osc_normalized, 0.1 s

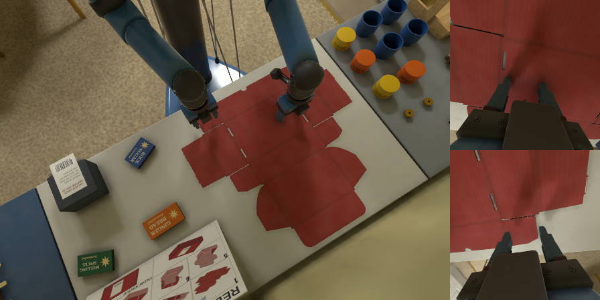R 351 -155 38, 1 7 -100, -3 -100 -7, 56. L 472 88 15, 0 0 -100, -3 -100 0, 56. Base. Camera 663 -248 804, -24 12 -96, 53 85 -3

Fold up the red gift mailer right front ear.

[0.006, -0.001, 0.001, 0.000, 0.000, 0.000, -0.19, 0.000, 0.000, 0.000, 0.000, 0.000, 0.000, -0.19, 0.000, 0.000, 0.000]
